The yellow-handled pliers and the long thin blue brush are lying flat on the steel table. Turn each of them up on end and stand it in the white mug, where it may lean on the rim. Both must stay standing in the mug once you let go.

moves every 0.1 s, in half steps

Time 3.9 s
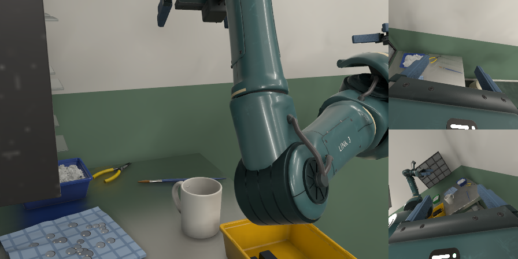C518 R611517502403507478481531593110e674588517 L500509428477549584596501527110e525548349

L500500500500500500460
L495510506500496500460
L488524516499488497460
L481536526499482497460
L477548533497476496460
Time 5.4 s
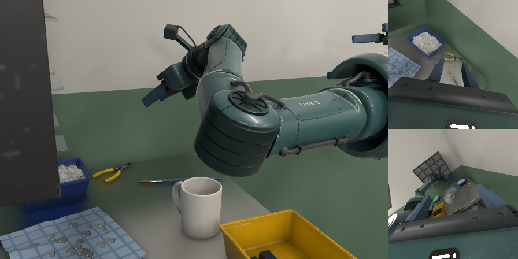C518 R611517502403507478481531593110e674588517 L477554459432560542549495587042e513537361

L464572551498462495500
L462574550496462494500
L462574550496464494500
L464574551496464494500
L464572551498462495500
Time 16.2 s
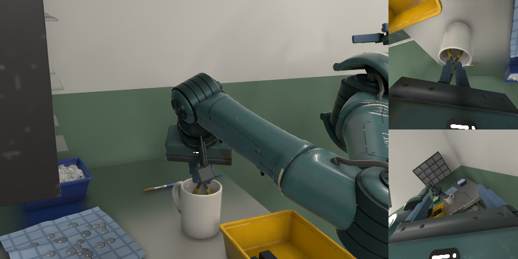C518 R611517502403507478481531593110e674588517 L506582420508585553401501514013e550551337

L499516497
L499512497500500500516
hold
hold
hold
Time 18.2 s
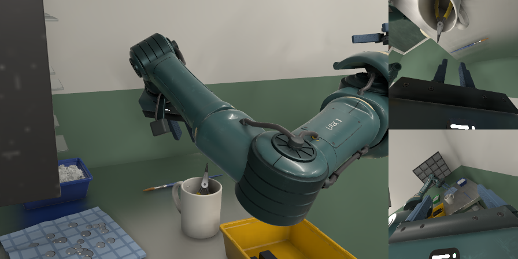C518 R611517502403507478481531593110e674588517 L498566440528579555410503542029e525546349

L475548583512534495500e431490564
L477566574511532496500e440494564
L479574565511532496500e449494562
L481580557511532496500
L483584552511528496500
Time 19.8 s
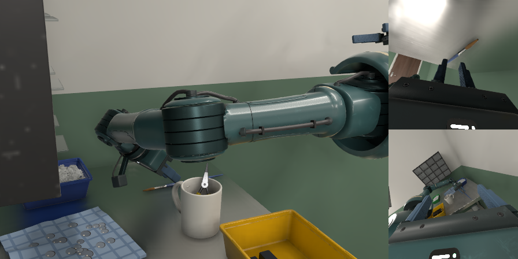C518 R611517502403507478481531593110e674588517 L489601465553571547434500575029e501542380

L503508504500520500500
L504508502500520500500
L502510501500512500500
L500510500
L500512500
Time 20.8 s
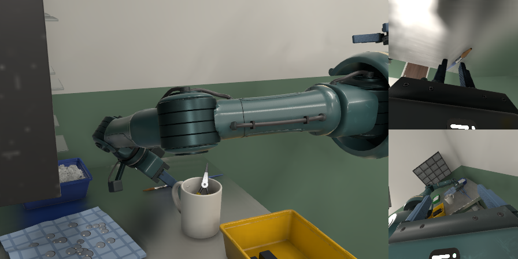C518 R611517502403507478481531593110e674588517 L490606466558570541443499582029e499542386

L500500500
hold
hold
hold
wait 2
L500500500500500500471
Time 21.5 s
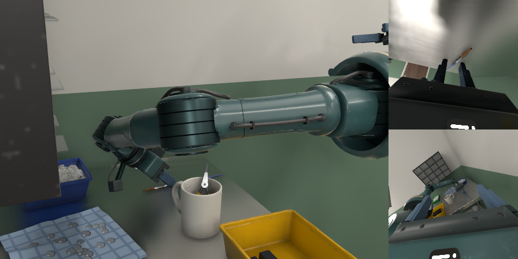C518 R611517502403507478481531593110e674588517 L490606466558571541443500582029e499542386

hold
hold
hold
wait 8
L502502501
hold
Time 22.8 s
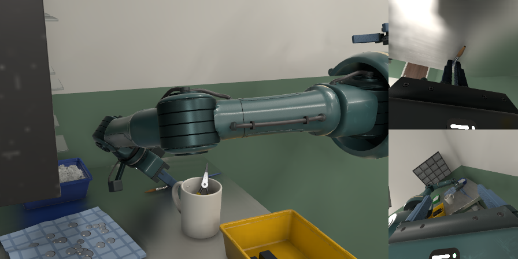C518 R611517502403507478481531593110e674588517 L490606466558571541443500582008e499542386

Le499506502
hold
hold
Le500504500
hold
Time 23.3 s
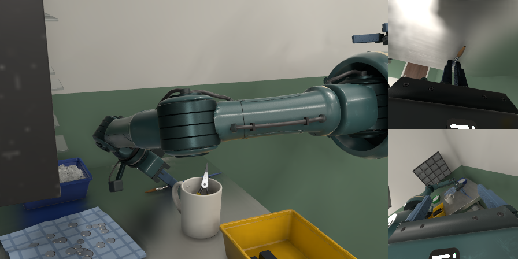C518 R611517502403507478481531593110e674588517 L490606466558571541443499582008e499543386

hold
Le501500503
Le501500503
Le501500503
Le502500501
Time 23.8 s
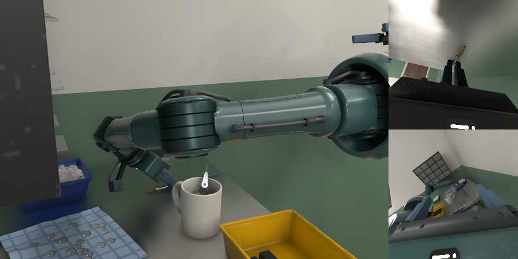C518 R611517502403507478481531593110e674588517 L490606466558571541443500582008e499543386

L499502497e502502501
Le502502501
Le502500501
Le502500501
Le502502501
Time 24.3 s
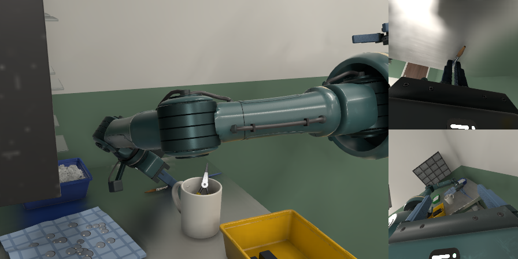C518 R611517502403507478481531593110e674588517 L490606466558571541443499582008e499543386

Le502502501
L498490499e501498498
L498470499e502492492
L500446500e503490488
L500430500e503488484
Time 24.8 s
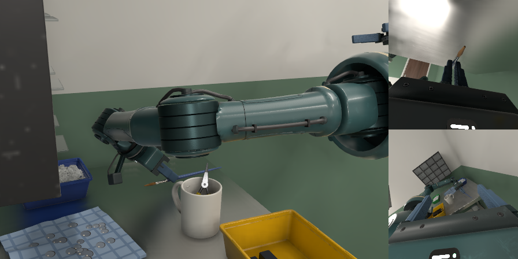C518 R611517502403507478481531593110e674588517 L490600466558571540443500582008e500542384

L499416502496498505500e505486485
L499406502488496510500e505486489
L499402497487496514500e504490493
L501400494486496515500e501494503
L501402489486496515500e497498510
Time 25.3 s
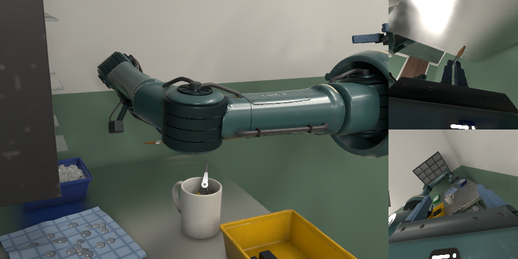C518 R611517502403507478481531593110e674588517 L490574465550579535440502580008e501539382

L503402486483496516500
L507404477482494518500
L511406470480494522500
L511414459478494523500
L514422449475492523500
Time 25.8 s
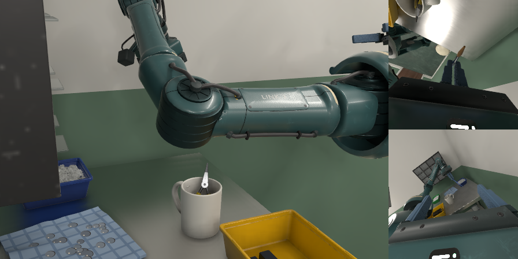C518 R611517502403507478481531593110e674588517 L492548457532592522435504576008e499538387

Re500500500 L517438442474492525500e518470455
Re496502509 L519452434472494524500e594276413
L520462423462494528500e679178416
L530432417450496542500e711126439
L551400423438502563500e701126467
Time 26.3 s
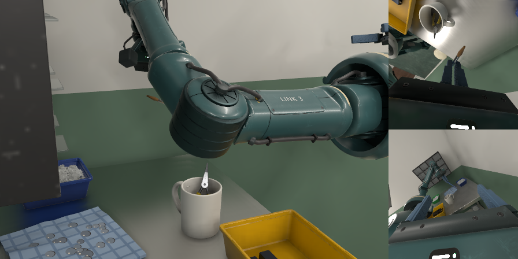C518 R610517502403507478481531593110e674588517 L491550439528593522425507566008e508533368

L571396441425510575500e681160504
L575414461421514575500e648224535
L570444467424512565500e617302544
L547478463444504546500e570406525
L518498455471494528500e524486496
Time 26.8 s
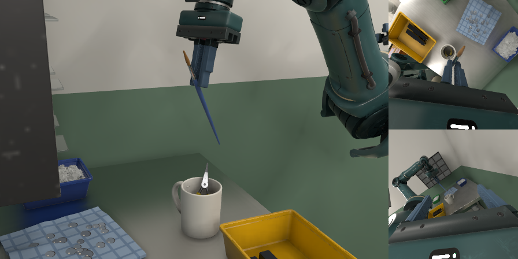C518 R612517502403506478481531593110e674588517 L504536425483596476423502564008e535489366

L502502461480492522500e508502493
L503498477481494520500
L505496489485494517500
L501500494489496513500e497492510
L497502496492498507500
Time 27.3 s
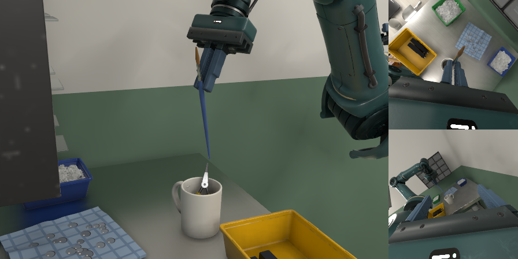C518 R611517502403507478481531593110e674588517 L505536419469586461419498559008e537487367

hold
hold
hold
L499502497
L492510489501500498500
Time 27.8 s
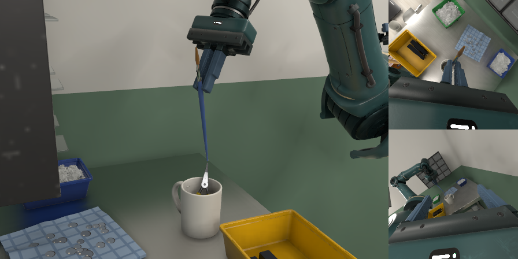C518 R611517502403507478481531593110e674588517 L504537418468586459419498559008e536487368

L486522480
L482538473503502499500
L483554476503502499500
L493568488501502498500
L500574500e474522498
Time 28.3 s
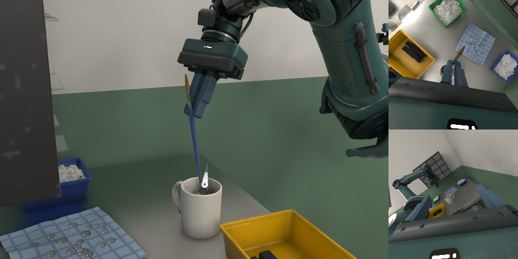C518 R611517502403507478481531593110e674588517 L501549413469587460420499560008e534493362

L507576508
L512572512
L512560512
L508548511
L505538507
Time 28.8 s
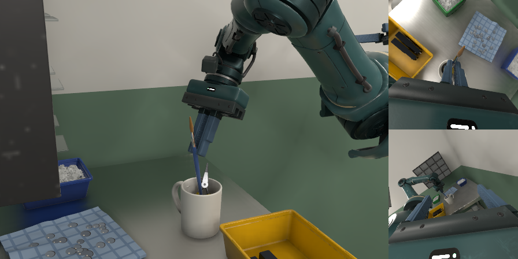C518 R611517502403507478481531593110e674588517 L503567416469586460420499560008e526497367

L506526505
L503514504501500498500
hold
L500502500
hold
L500500500500500500500
hold
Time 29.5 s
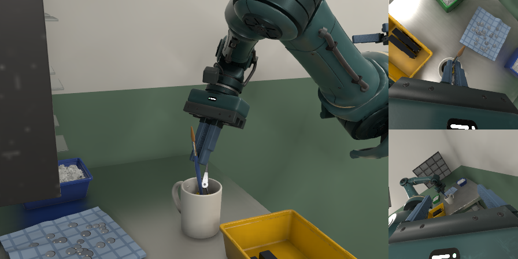C518 R611517502403507478481531593110e674588517 L503570416469586460420499560008e524498368

hold
hold
L500500500500500500522
hold
hold
hold
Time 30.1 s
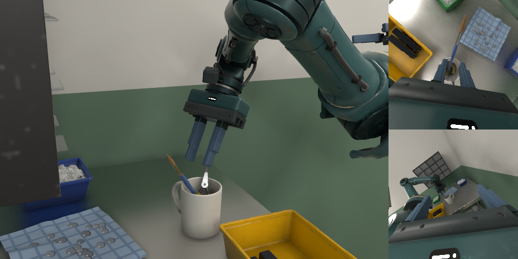C518 R611517502403507478481531593110e674588517 L503570416469586460420499560030e524498368

hold
L504484506
L510462516
L518442522
L521430526
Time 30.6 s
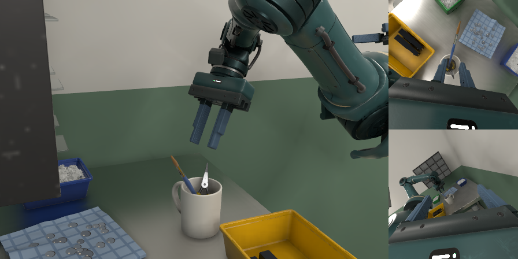C518 R611517502403507478481531593110e674588517 L506561420469586460420499560030e524496369

L520428528
L521434526
L516444521
L512456517
L508474511
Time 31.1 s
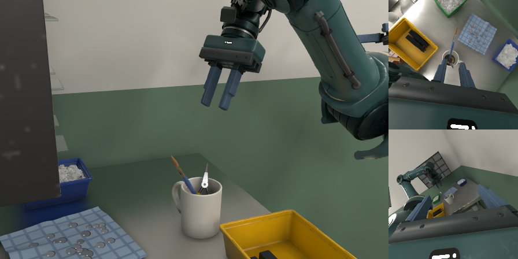C518 R611517502403507478481531593110e674588517 L511545426469587460420499560030e527490373

hold
hold
L498500499
hold
hold
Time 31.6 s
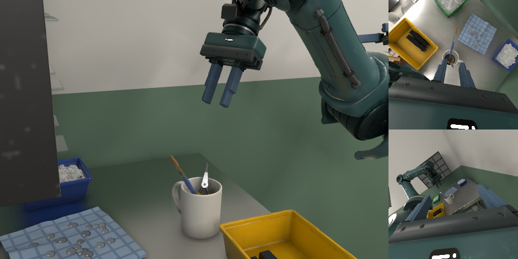C518 R611517502403507478481531593110e674588517 L511544426470587460420499560030e528489374

hold
hold
hold
hold
hold
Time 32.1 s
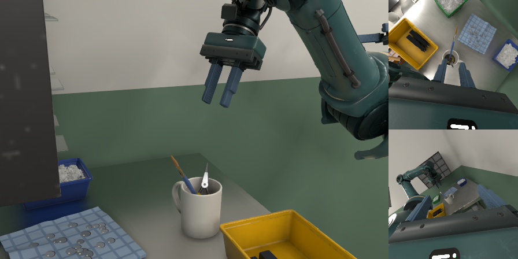C518 R611517502403507478481531593110e674588517 L511545426470587460420499560030e528489374

done
